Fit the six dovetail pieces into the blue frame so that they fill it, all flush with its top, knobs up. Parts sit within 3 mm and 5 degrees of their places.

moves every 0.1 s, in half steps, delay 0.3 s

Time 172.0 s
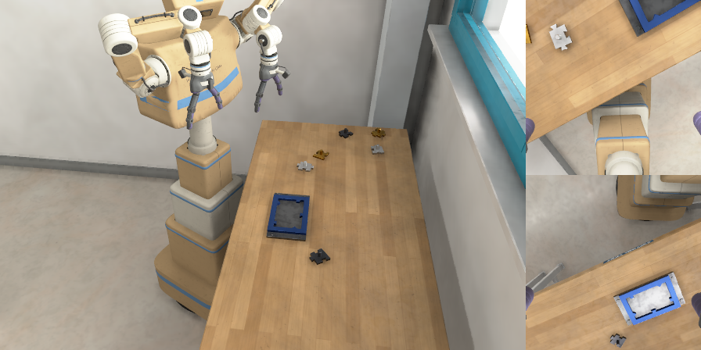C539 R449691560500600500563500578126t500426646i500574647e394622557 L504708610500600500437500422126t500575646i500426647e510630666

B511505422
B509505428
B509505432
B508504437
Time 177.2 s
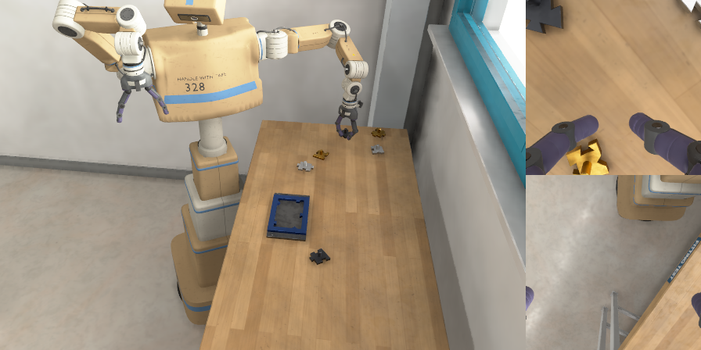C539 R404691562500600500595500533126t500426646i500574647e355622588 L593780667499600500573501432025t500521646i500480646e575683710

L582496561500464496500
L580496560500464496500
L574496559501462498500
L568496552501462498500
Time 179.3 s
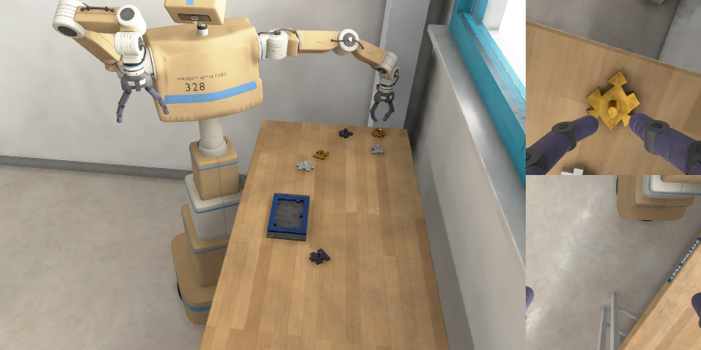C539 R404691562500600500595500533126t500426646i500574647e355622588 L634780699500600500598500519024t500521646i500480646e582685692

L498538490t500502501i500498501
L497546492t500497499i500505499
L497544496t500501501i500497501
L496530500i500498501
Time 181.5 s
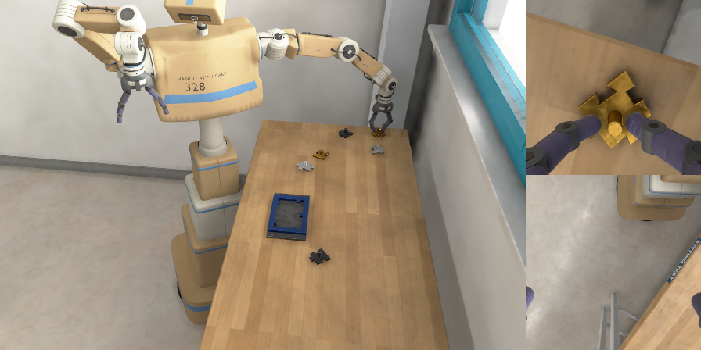C539 R404691562500600500595500533126t500426646i500574647e355622588 L634792697500600500598500519019t500518646i500482647e582691688

Lt500501500i500505500
L496496500t500501500i500505500
Lt500493497i500510496
Lt500482492i500521488
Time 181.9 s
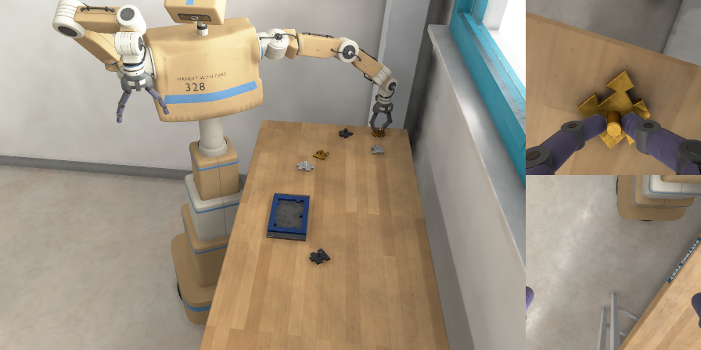C539 R404691562500600500595500533126t500426646i500574647e355622588 L634792697500600500598500519011t500515646i500488647e582691688

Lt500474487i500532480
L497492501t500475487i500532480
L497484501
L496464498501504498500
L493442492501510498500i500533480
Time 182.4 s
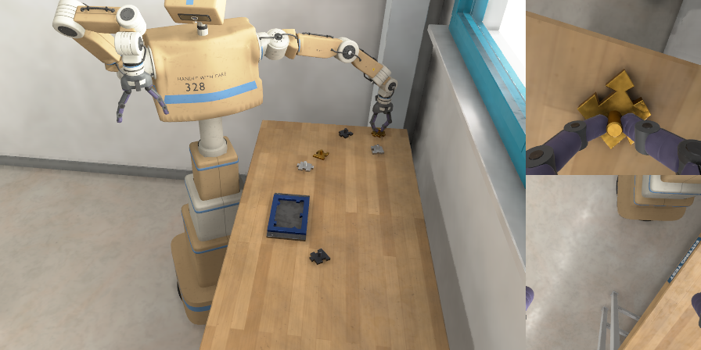C539 R404691562500600500595500533126t500426646i500574647e355622588 L634793696500600500598500519006t500512645i500489646e582691688

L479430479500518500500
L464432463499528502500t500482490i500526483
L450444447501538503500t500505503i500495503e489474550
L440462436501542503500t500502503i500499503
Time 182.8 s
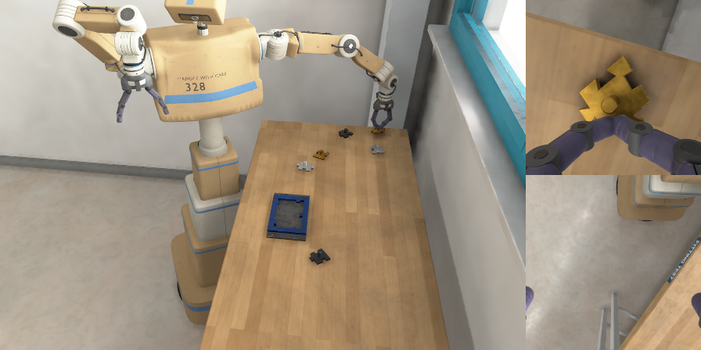C539 R404691562500600500595500533126t500426646i500574647e355622588 L634785695501600500599499515000t500506643i500496643e582685692

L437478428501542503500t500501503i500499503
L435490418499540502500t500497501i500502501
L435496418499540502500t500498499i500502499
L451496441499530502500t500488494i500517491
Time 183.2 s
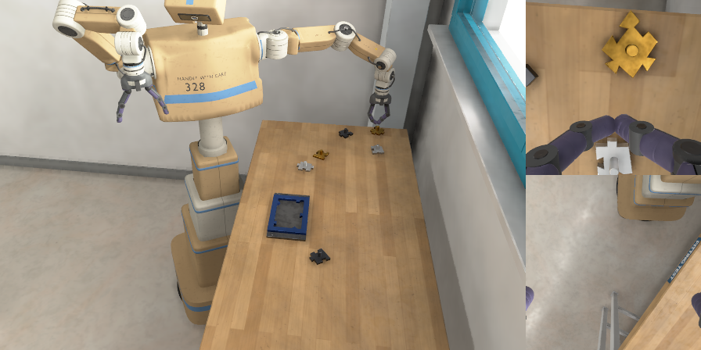C539 R404691562500600500595500533126t500426646i500574647e355622588 L625776684501600500599499489000t500509646i500494646e579681702

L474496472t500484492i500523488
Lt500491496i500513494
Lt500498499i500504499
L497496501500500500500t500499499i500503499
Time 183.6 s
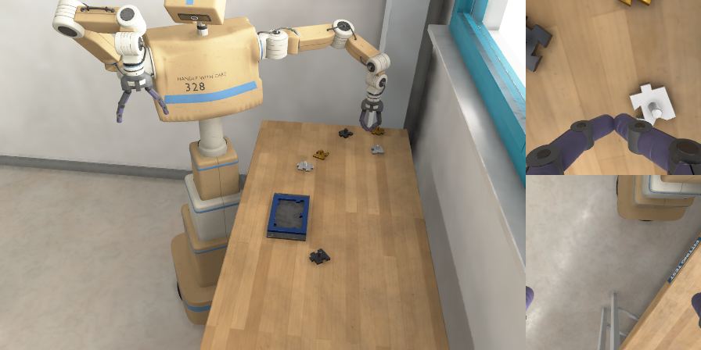C539 R404691562500600500595500533126t500426646i500574647e355622588 L614776670500600501594500466000t500507645i500495646e579680702

L499496502t500502499i500499499
L501496507t500509500i500491500
L508498520t500513500i500484500
L516500532t500512501i500485501
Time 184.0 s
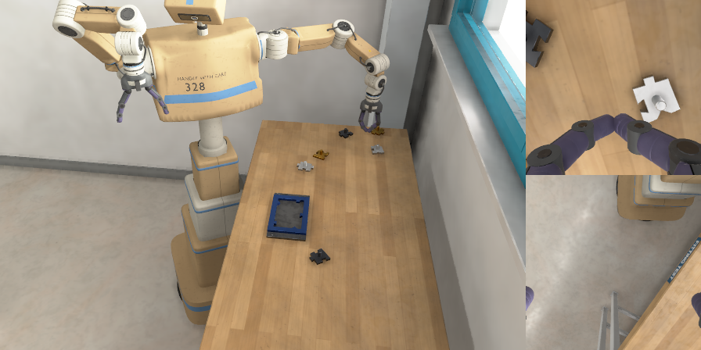C539 R404691562500600500595500533126t500426646i500574647e355622588 L614776670500600500594500466000t500508646i500495646e579680702

L528504549500498500500
L537504562
L545506573i500499500
L548506581
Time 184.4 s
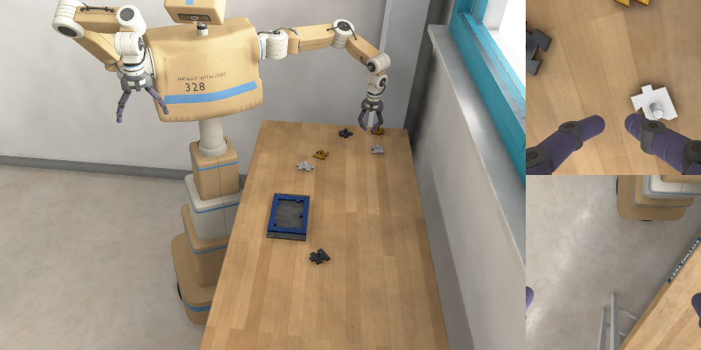C539 R404691562500600500595500533126t500426646i500574647e355622588 L617776674499600500594501466023t500521646i500481646e579680702

L547506578501498498500t500499500i500501500
L543506572
L536504559501498498500
L525500545
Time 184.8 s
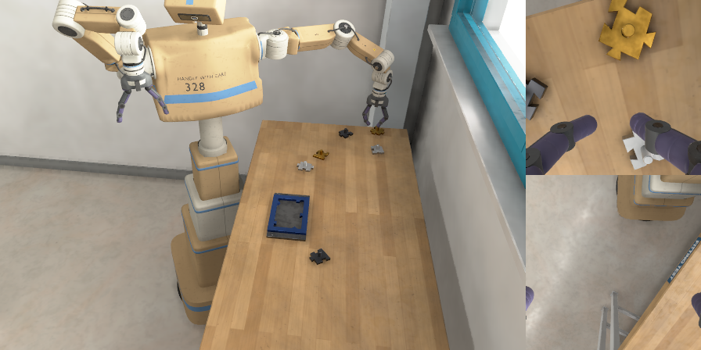C539 R404691562500600500595500533126t500426646i500574647e355622588 L626778689499600500594501467026t500522646i500479647e580681699

L515498529
L507496514
hold
hold
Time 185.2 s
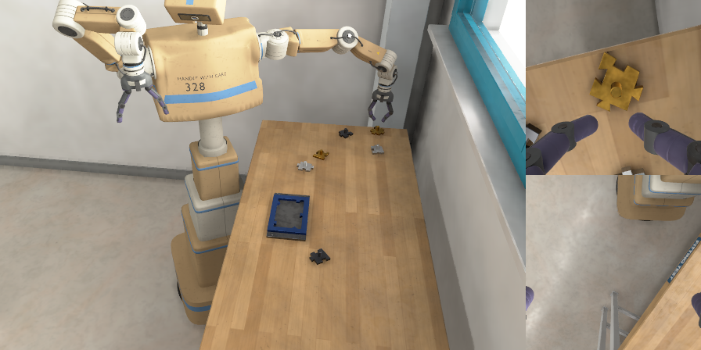C539 R404691562500600500595500533126t500426646i500574647e355622588 L633779700499600500595501468025t500521646i500480647e582685693

hold
hold
hold
L496498503
hold
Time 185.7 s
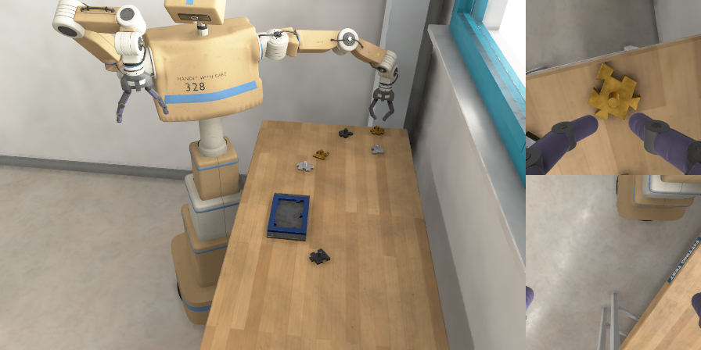C539 R404691562500600500595500533126t500426646i500574647e355622588 L634779701500600500595500468025t500521646i500480647e582685693

hold
L495496502
hold
Lt500499500i500501500
L497500501t500496498i500506498
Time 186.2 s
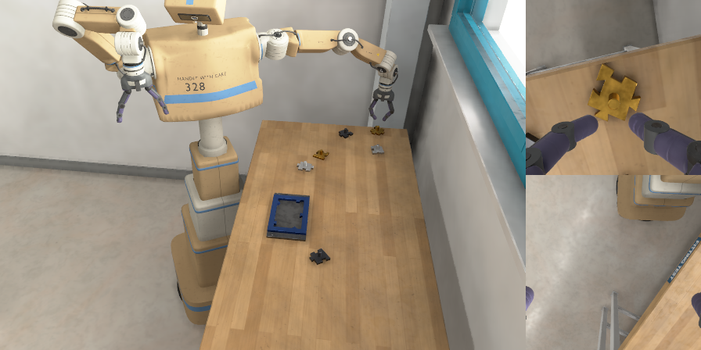C539 R404691562500600500595500533126t500426646i500574647e355622588 L634780701500600500595500468025t500521646i500480647e582685693

L497506501t500498500i500502500
L497522501t500496499i500506498
L497538501t500493498i500510497
L497546501t500501501i500499501
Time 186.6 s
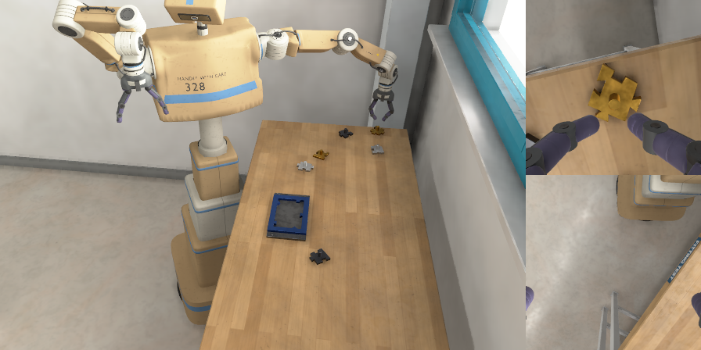C539 R404691562500600500595500533126t500426646i500574647e355622588 L634780702500600501595500468019t500518645i500483646e582685693

L496546500
L495534502
L495518502
hold
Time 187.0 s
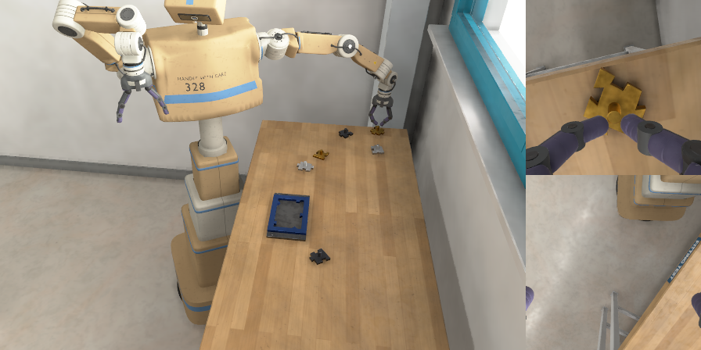C539 R404691562500600500595500533126t500426646i500574647e355622588 L634790701499600501595501468015t500517646i500485646e582690690

L497498501
hold
hold
L498496499
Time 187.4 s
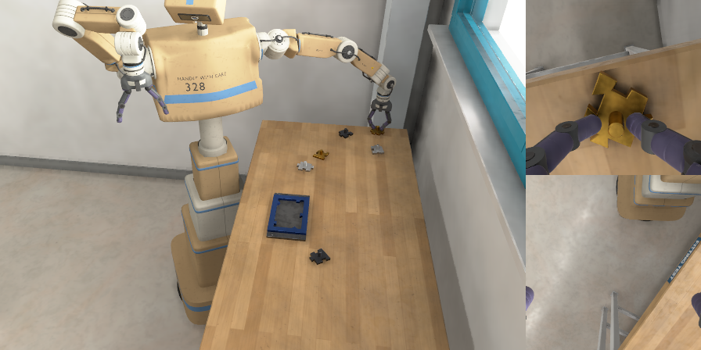C539 R404691562500600500595500533126t500426646i500574647e355622588 L634793702500600500595501468020t500519646i500482647e582692690

L500496500t500494500i500505500
hold
Lt500494500i500506500
Lt500496500i500506500
Lt500499499i500506499
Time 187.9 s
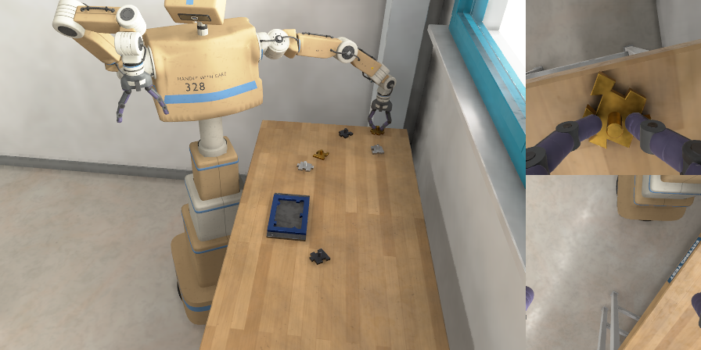C539 R404691562500600500595500533126t500426646i500574647e355622588 L634793702500600501595500468013t500515647i500485647e582692690

Lt500490495i500513494
Lt500481490i500525486
Lt500474486i500534479
L498494499
L498488499
L498478499i500533479
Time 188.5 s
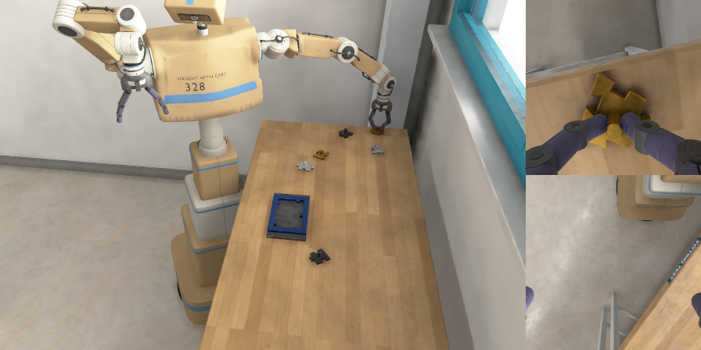C539 R404691562500600500595500533126t500426646i500574647e355622588 L634793702500600500595500468007t500512646i500489646e582692690

L495458497501504498500
L489440490499510497500
L474430475500522500500
L462432460501532503500
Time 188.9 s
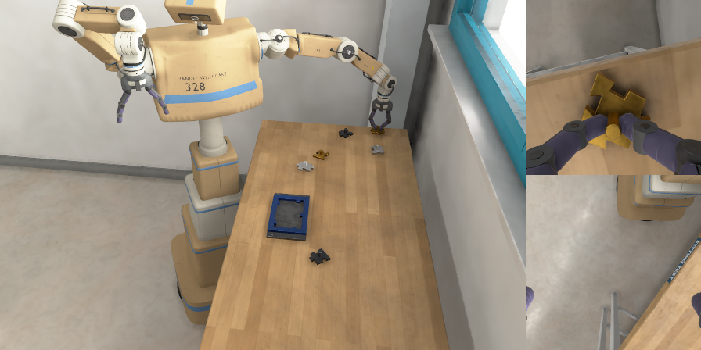C539 R404691562500600500595500533126t500426646i500574647e355622588 L634791701500600501595500467006t500512646i500489646e582689691

L446446441500540504500
L440468431501540503500
L438484422499540502500
L436490416499540502500
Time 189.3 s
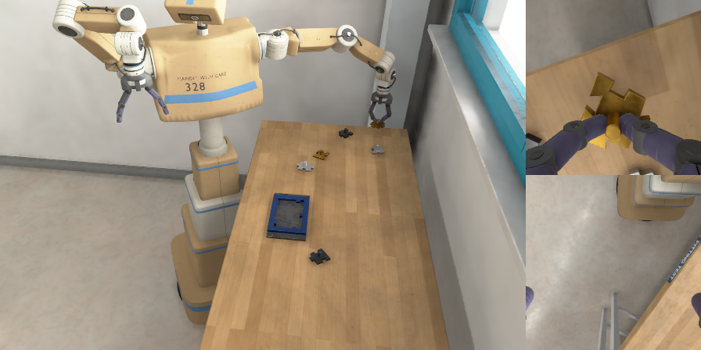C539 R404691562500600500595500533126t500426646i500574647e355622588 L630778695501600500588499452006t500512646i500489646e579681701

L435494418499540502500
L435496418499540502500
L433496417499540502500
L435496418499540502500
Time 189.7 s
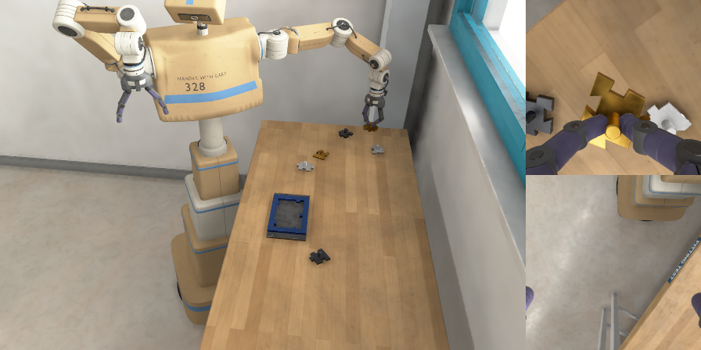C539 R404691562500600500595500533126t500426646i500574647e355622588 L617776679501600501571500429006t500512646i500489646e578679704

L433494417497540501500
L435494418498538499500
L435496418500540500500
L434496415499540502500
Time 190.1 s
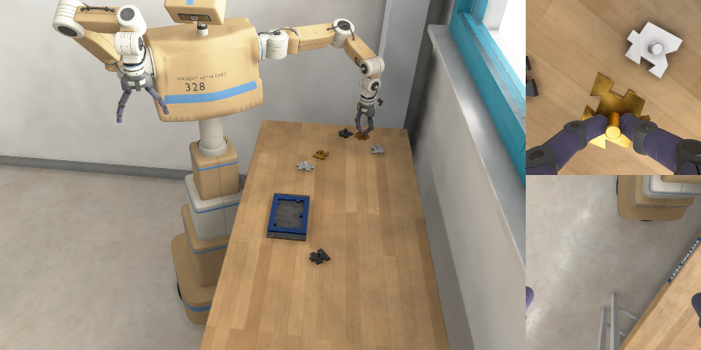C539 R404691562500600500595500533126t500426646i500574647e355622588 L605776661500600501547501412006t500512646i500489646e580680700

L437496419499538502500
L435496418500540500500
L433494417500540500500
L434494420499540502500
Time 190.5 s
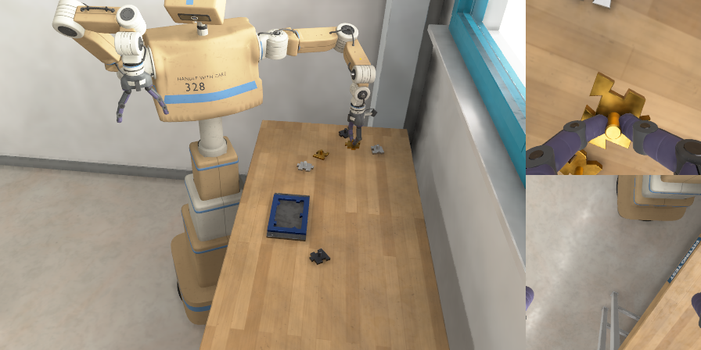C539 R404691562500600500595500533126t500426646i500574647e355622588 L592776644500600500521500402006t500512646i500489646e583682689

L434494420499540502500
L435496418497540501500
L436496416498540499500
L434496415500540500500e482498398
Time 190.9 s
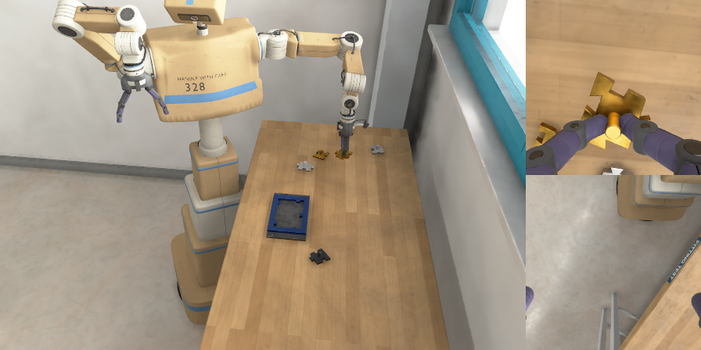C539 R404691562500600500595500533126t500426646i500574647e355622588 L579776627500600501493501400006t500512646i500489646e584685672

L433494417500540500500e475488395
L437494419498538499500e469480399
L438494422498538499500e462488404
L438494422500538500500e454498407
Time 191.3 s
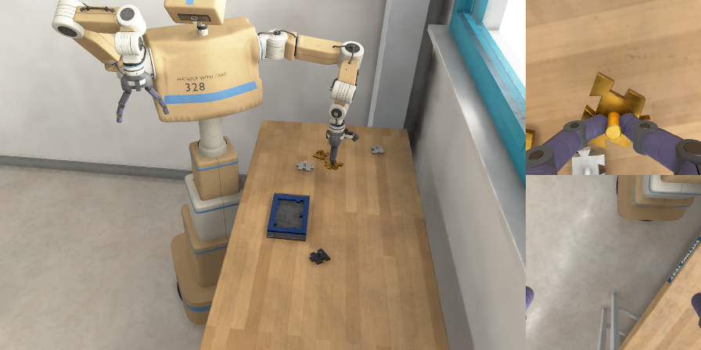C539 R404691562500600500595500533126t500426646i500574647e355622588 L566776609500600500465500406006t500512646i500489646e581685652

L434494420499540502500
L433496417497540501500
L433494417498540499500
L435496418498540499500e422484416
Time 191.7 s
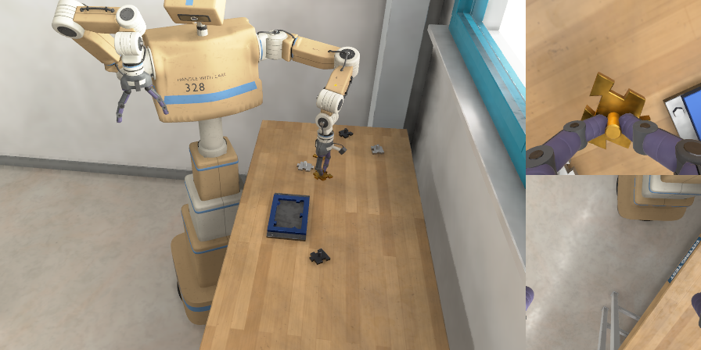C539 R404691562500600500595500533126t500426646i500574647e355622589 L554776592500600501441501419006t500512646i500489646e572684633

L438496422498540499500
L439494420498540499500
L443498429498538499500
L451504439498538499500
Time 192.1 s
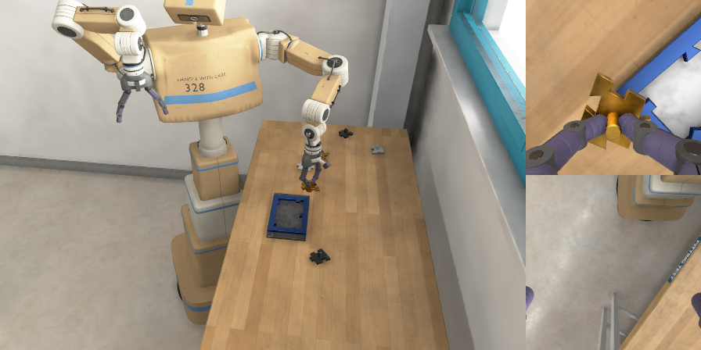C539 R404691562500600500595500533126t500426646i500574647e355622589 L541776575500600500420500440006t500512646i500489646e557682617

L464518454497534501500
L474530470497528501500
L488538488498516499500
L496538498
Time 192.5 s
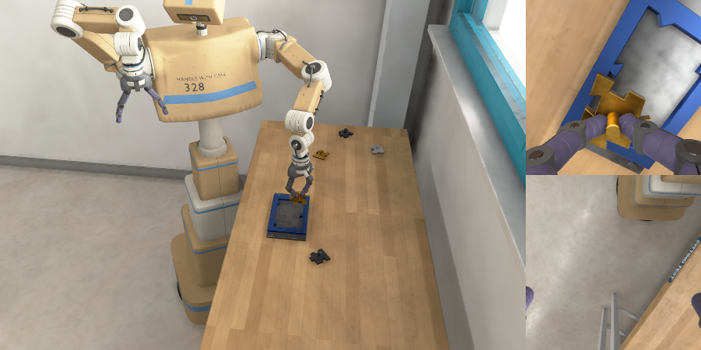C539 R403691562500600500595500533126t500426646i500574647e355622589 L530777560500600500407500464006t500512646i500489646e540684607

L501526503498502499500
L501512503
hold
hold
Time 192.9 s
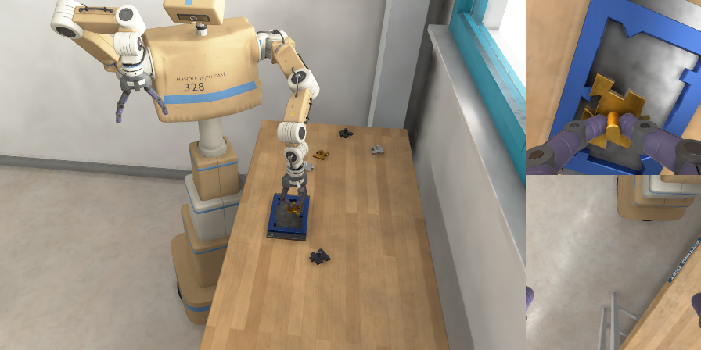C539 R403691562500600500595500533126t500426646i500574647e355622589 L527785557500600500403500474006t500512646i500489646e534689605

hold
Lt500477488i500534478
hold
L504496506
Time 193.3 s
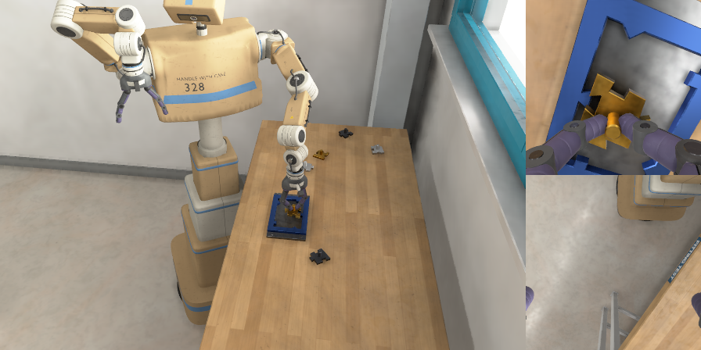C539 R403691562500600500595500533126t500426646i500574647e355622589 L527787556500600499403500474006t500512646i500489646e534690605

L505496509
hold
hold
hold
L505498504503500499500
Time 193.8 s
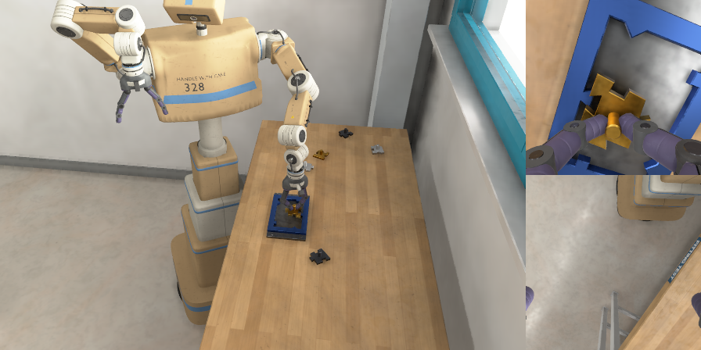C539 R403691562500600500595500533126t500426646i500574647e355622589 L528787557500600499403500474006t500512646i500489646e535690605

L509500504504500497500
L507500503504500497500
L503498504
L502500505
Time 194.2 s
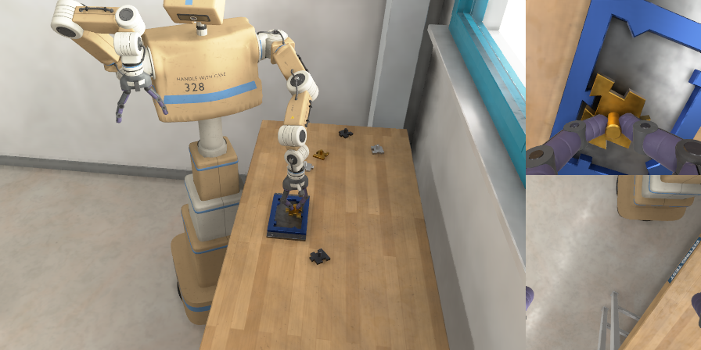C539 R403691562500600500595500533126t500426646i500574647e355622589 L529787557501600501403501474006t500512646i500489646e533690605

L500500504
L500502504
L500502504
L502504505
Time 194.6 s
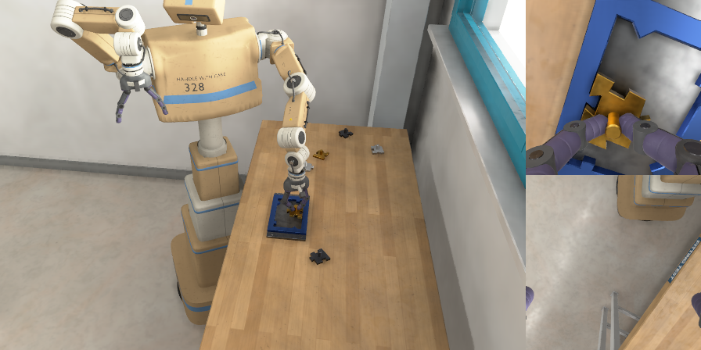C539 R403691562500600500595500533126t500426646i500574647e355622589 L529788557502600502403502474006t500512646i500489646e531691604

L502504505
L500504504
L500504504
hold
